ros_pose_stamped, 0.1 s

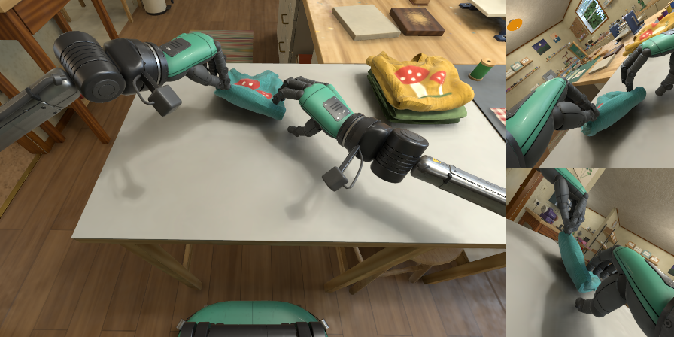R 518 -70 901, 55 44 -71, 55 44 71, 52, tips 15 13 124, 21 80 126, 4 80 125, -12 81 122, -27 83 110. L 540 57 959, 37 -34 -86, -65 57 -50, 0, tips 13 -46 125, 22 -48 125, 3 -52 128, -13 -47 122, -28 -49 110. Base. Head 0 46. Camera 153 0 1239, 56 0 -83, 0 -100 0
right_pose: {position: {x: 0.5177, y: -0.0704, z: 0.9010}, orientation: {x: 0.402, y: 0.832, z: 0.346, w: 0.166}}
right_gripper: {position: 0.0521}
right_thumb: {thumb_x: 0.0150, thumb_y: 0.0134, thumb_z: 0.1245}
right_index: {index_x: 0.0207, index_y: 0.0805, index_z: 0.1256}
right_middle: {middle_x: 0.0040, middle_y: 0.0805, middle_z: 0.1249}
right_ring: {ring_x: -0.0124, ring_y: 0.0809, ring_z: 0.1217}
right_little: {little_x: -0.0273, little_y: 0.0827, little_z: 0.1096}
left_pose: {position: {x: 0.5395, y: 0.0568, z: 0.9594}, orientation: {x: -0.398, y: 0.880, z: -0.240, w: 0.103}}
left_gripper: {position: 0.0000}
left_thumb: {thumb_x: 0.0135, thumb_y: -0.0460, thumb_z: 0.1245}
left_index: {index_x: 0.0220, index_y: -0.0481, index_z: 0.1250}
left_middle: {middle_x: 0.0027, middle_y: -0.0522, middle_z: 0.1281}
left_ring: {ring_x: -0.0130, ring_y: -0.0473, ring_z: 0.1218}
left_little: {little_x: -0.0280, little_y: -0.0486, little_z: 0.1096}
base: {forward: 0.0000, left: 0.0000, turn_left: 0.000}
head: {pan: -0.001, tilt: 0.801}

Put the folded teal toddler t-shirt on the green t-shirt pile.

right_pose: {position: {x: 0.5170, y: -0.0684, z: 0.9017}, orientation: {x: 0.406, y: 0.828, z: 0.349, w: 0.166}}
right_gripper: {position: 0.0588}
right_thumb: {thumb_x: 0.0150, thumb_y: 0.0074, thumb_z: 0.1245}
right_index: {index_x: 0.0207, index_y: 0.0865, index_z: 0.1256}
right_middle: {middle_x: 0.0040, middle_y: 0.0865, middle_z: 0.1249}
right_ring: {ring_x: -0.0124, ring_y: 0.0869, ring_z: 0.1217}
right_little: {little_x: -0.0273, little_y: 0.0887, little_z: 0.1096}
left_pose: {position: {x: 0.5395, y: 0.0568, z: 0.9595}, orientation: {x: -0.398, y: 0.880, z: -0.239, w: 0.102}}
left_thumb: {thumb_x: 0.0217, thumb_y: -0.0892, thumb_z: 0.0984}
left_index: {index_x: 0.0173, index_y: -0.0241, index_z: 0.1125}
left_middle: {middle_x: 0.0050, middle_y: -0.0346, middle_z: 0.1184}
left_ring: {ring_x: -0.0130, ring_y: -0.0472, ring_z: 0.1218}
left_little: {little_x: -0.0279, little_y: -0.0494, little_z: 0.1095}
base: {forward: -0.0001, left: 0.0000, turn_left: 0.000}
